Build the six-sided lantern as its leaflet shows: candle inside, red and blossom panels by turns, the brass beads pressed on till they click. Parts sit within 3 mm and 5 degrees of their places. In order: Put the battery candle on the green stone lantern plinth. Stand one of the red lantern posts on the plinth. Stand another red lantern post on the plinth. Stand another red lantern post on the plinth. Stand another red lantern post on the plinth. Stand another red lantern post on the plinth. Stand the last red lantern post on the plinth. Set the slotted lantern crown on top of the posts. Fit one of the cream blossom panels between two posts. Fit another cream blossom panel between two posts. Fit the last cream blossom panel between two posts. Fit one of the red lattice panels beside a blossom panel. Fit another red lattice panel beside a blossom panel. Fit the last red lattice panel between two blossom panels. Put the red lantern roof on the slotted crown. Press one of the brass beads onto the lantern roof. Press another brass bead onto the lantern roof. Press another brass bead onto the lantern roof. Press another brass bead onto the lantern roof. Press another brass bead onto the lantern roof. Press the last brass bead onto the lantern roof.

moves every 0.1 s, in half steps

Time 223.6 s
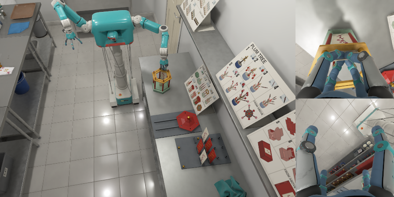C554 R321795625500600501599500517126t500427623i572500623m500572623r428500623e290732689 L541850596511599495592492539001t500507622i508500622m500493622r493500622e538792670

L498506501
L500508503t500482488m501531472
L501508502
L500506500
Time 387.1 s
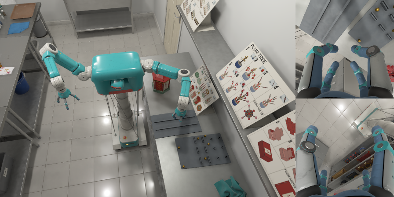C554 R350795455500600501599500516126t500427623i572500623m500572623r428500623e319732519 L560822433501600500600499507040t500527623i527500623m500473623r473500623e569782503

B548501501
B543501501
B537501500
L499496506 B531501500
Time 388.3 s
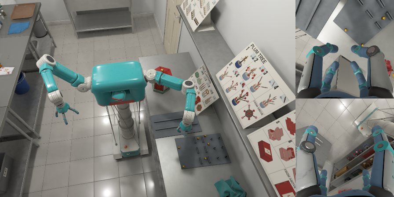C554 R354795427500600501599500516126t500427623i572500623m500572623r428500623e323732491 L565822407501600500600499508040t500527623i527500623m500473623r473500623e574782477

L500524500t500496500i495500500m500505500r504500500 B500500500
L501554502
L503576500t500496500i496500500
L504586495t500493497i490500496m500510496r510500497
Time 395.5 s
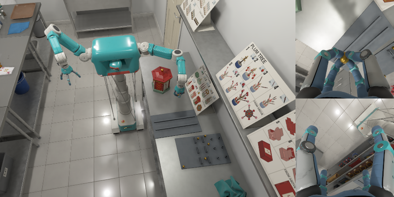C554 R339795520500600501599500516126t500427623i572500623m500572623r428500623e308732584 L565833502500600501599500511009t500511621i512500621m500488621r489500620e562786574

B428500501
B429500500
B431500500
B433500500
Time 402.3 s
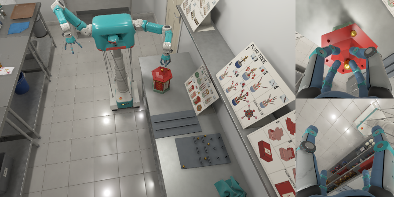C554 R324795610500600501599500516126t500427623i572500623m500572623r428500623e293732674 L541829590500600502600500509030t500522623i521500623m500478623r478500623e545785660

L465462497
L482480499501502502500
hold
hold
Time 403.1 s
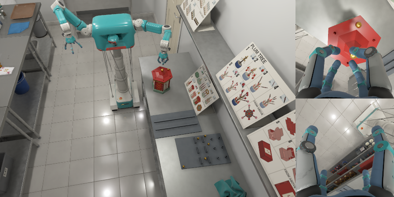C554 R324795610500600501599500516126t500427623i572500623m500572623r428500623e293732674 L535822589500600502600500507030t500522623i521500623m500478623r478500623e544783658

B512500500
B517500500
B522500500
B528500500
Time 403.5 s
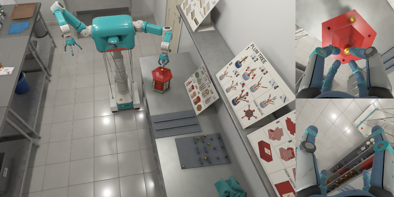C554 R325795603500600501599500516126t500427623i572500623m500572623r428500623e294732667 L536822582500600502600500507030t500522623i521500623m500478623r478500623e545783651

B533500500
B536500500
B541500500
L500498500 B546500500
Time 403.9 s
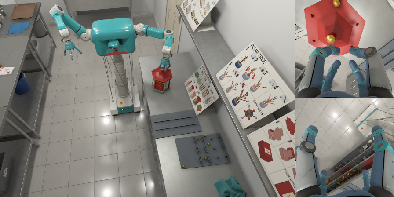C554 R328795587500600501599500516126t500427623i572500623m500572623r428500623e297732651 L539822566500600502600500507030t500522623i521500623m500478623r478500623e548783635

B550500500
B553500499
B557500499
B561500499
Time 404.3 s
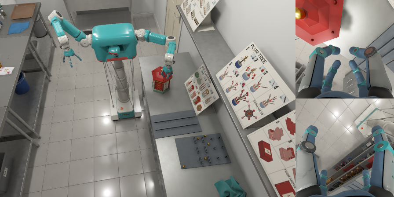C554 R331795563500600501599500516126t500427623i572500623m500572623r428500623e301732627 L542822542500600502600500507030t500522623i521500623m500478623r478500623e552783611

B563500499
B565500499
B567500499
B569500499
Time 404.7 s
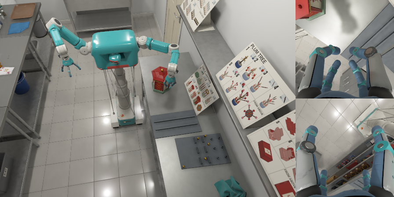C554 R336795535500600501599500516126t500427623i572500623m500572623r428500623e305732599 L547822513500600502600500507030t500522623i521500623m500478623r478500623e556783582

B570500499
B572500500
B573500500
B573500500
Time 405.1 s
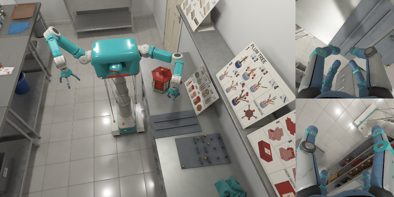C554 R341795503500600501599500515126t500427623i572500623m500572623r428500623e310732568 L552822482500600502600500507030t500522623i521500623m500478623r478500623e561783551

B573500500
B572500500
B572500499
B572500499
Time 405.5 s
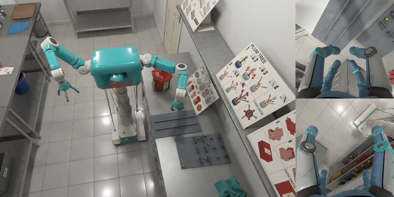C554 R346795472500600501599500515126t500427623i572500623m500572623r428500623e315732536 L556822450500600502600500507030t500522623i521500623m500478623r478500623e566783519

B570500499
B566499500
B566499500
B563500502
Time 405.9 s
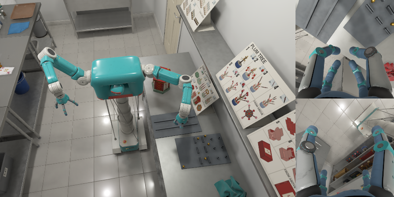C554 R349795445500600501599500515126t500427623i572500623m500572623r428500623e320732507 L560822422500600502600500506030t500522623i521500623m500478623r478500623e571783488

B559500502
B557500502
B554500502
B550500502
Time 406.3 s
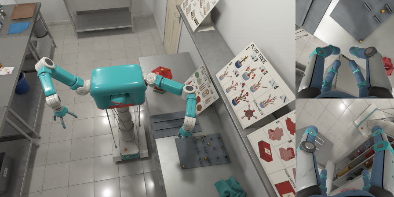C554 R354795417500600501599500515126t500427623i572500623m500572623r428500623e323732481 L564822394500600502600500506030t500522623i521500623m500478623r478500623e574783463

B545500502
B541500502
B537500502
B533500501
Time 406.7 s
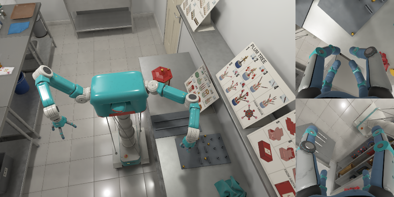C554 R356795398500600501599500515126t500427623i572500623m500572623r428500623e326732463 L567822376500600502600500507030t500522623i521500623m500478623r478500623e577783445

B527500501
B523500501
B518500501
B512500501
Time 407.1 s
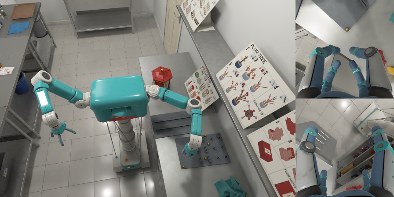C554 R358795388500600501599500515126t500427623i572500623m500572623r428500623e328732452 L569822365500600502600500507030t500522623i521500623m500478623r478500623e579783434

B507500500
hold
hold
hold
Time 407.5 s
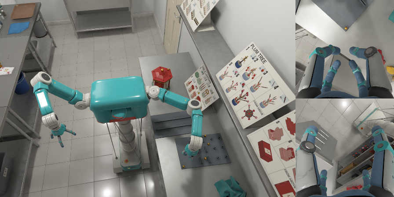C554 R358795386500600501599500515126t500427623i572500623m500572623r428500623e328732450 L569822364500600502600500507030t500522623i521500623m500478623r478500623e579783433

hold
L501526502 B500500500
L502554503
L505574504
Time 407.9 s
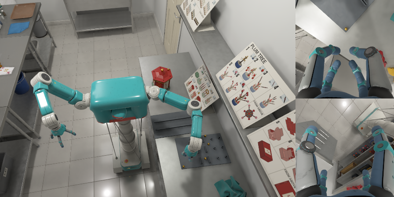C554 R358795386500600501599500515126t500427623i572500623m500572623r428500623e328732450 L570828364500600502600500507030t500522623i521500623m500478623r478500623e580785434

L505584504497498500500
L504592502
L505594504
L505596504
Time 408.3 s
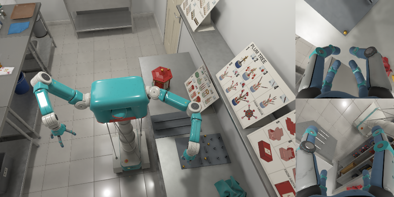C554 R358795386500600501599500515126t500427623i572500623m500572623r428500623e328732450 L571849364500600501600500508030t500522623i521500623m500478623r478500623e581794435

L505594504
L504592502497498500500
L502594503
L502588503
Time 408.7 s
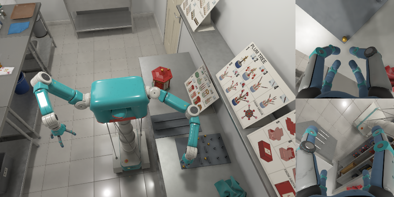C554 R358795386500600501599500515126t500427623i572500623m500572623r428500623e328732450 L572871365500600500600500508030t500522623i521500623m500478623r478500623e580803435

L503578500
L500564500
L498544501
L500520503
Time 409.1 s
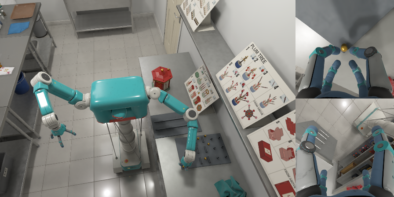C554 R358795386500600501599500515126t500427623i572500623m500572623r428500623e328732450 L572885365500600500600500508030t500522623i521500623m500478623r478500623e578811434

hold
hold
L498516501
L498534501
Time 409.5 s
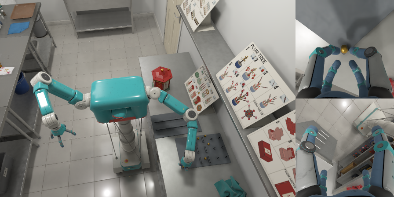C554 R358795386500600501599500515126t500427623i572500623m500572623r428500623e328732450 L572887365500600500600500508030t500522623i521500623m500478623r478500623e577812433

L498538501
L500528500
L500514500500500500500
L498504501
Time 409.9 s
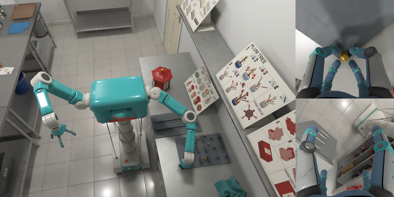C554 R358795386500600501599500515126t500427623i572500623m500572623r428500623e328732450 L572894365500600500600500508030t500522623i521500623m500478623r478500623e576816432

hold
hold
Lt500496500i497500500m500504500r503500500
Lt500489500i490500500m500511500r511500500
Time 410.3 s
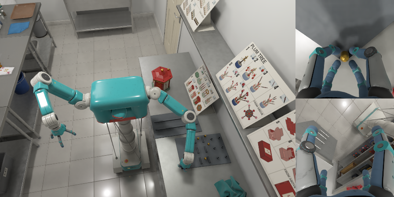C554 R358795386500600501599500515126t500427623i572500623m500572623r428500623e328732450 L572894365500600500600500508029t500521623i521500623m500479623r478500623e576816432

Lt500489495i485500493m500515493r515500493
Lt500498500i499500500m500502500r502500500
Lt500499500i499500500m500502500r502500500
Lt500482490i477500486m500524485r524500486
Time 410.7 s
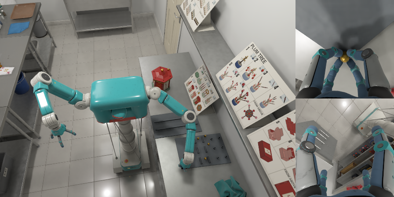C554 R358795386500600501599500515126t500427623i572500623m500572623r428500623e328732450 L572894365500600500600500508017t500515622i516500622m500485622r485500622e576816432

Lt500468475i459500463m500541461r541500462
Lt500464463i456500445m500544443r543500444
L500492500t500465465i458500447m500543445r542500446
L500468500t500466467i458500449m500543447r542500448
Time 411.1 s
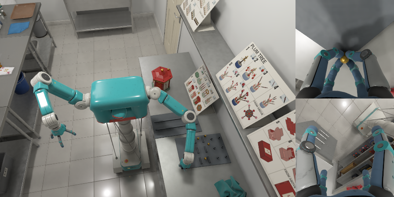C554 R358795386500600501599500515126t500427623i572500623m500572623r428500623e328732450 L572894365500600500600500508009t500511621i512500620m500488621r489500620e576815432

L497440500r542500449
L486420491
L472410483
L467406480
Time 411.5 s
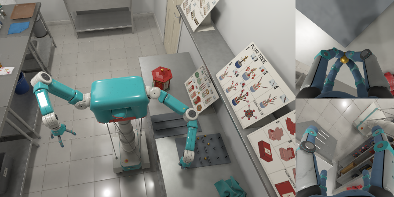C554 R358795386500600501599500515126t500427623i572500623m500572623r428500623e328732450 L569878363500600500600500508009t500511621i512500620m500488621r489500620e578808432

L466406478
L465406477
L463406478
L462406476
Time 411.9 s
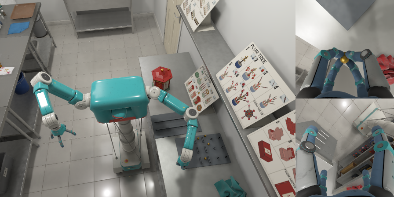C554 R358795386500600501599500515126t500427623i572500623m500572623r428500623e328732450 L561858357500600500600500508009t500511621i512500620m500488621r489500620e576800428

L463408478
L467412480
L471418482
L475436487
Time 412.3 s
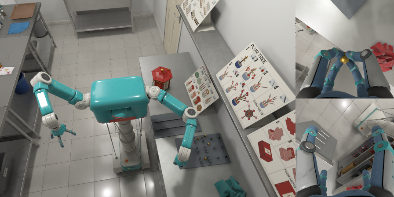C554 R358795386500600501599500515126t500427623i572500623m500572623r428500623e328732450 L553839353500600500600500509009t500511621i512500620m500488621r489500620e572792422

L481454489
L491474494
hold
hold
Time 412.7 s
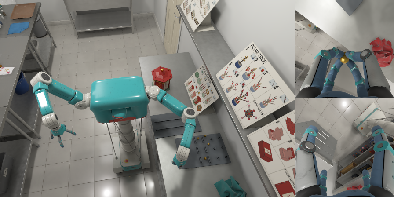C554 R358795386500600501599500515126t500427623i572500623m500572623r428500623e328732450 L551833351500600500600500509009t500511621i512500620m500488621r489500620e570789420

hold
hold
B499500500
B495500500
B490500500
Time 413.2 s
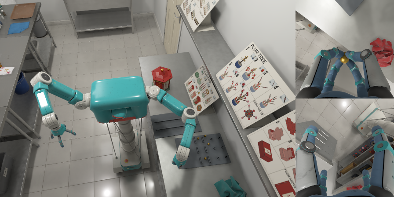C554 R358795386500600501599500515126t500427623i572500623m500572623r428500623e328732451 L551834351500600500600500509009t500511621i512500620m500488621r489500620e570789421

B484500500
B479500501
B474500501
B468500501
